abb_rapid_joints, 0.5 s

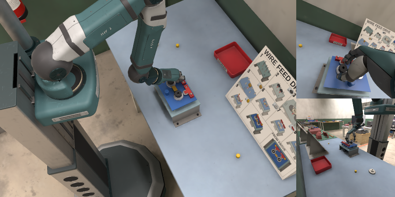R joints -16 66 134 -61 28, 408 132 984, 3 30 -95, 100 -10 0, 44, tips 15 17 125, 24 76 126, 6 76 126. Torso joints 937. Base. Camera 315 -617 2138, -1 51 -86, 98 -18 -12
MoveAbsJ [-16.3,66.3,134.1,-60.9,28.0], vmax, fine, tool0;
g_MoveTo 43.7;
Set_thumb [15.2,17.5,124.8];
Set_index [23.8,76.1,125.5];
Set_middle [6.1,76.3,125.7];
Set_torso [937.0];
Set_base [0.0,0.0,0.0];

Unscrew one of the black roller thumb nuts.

MoveAbsJ [-16.3,67.2,133.3,-61.1,27.8], vmax, fine, tool0;
g_MoveTo 40.9;
Set_thumb [15.1,20.5,124.8];
Set_index [23.8,73.6,125.5];
Set_middle [6.1,73.3,125.7];
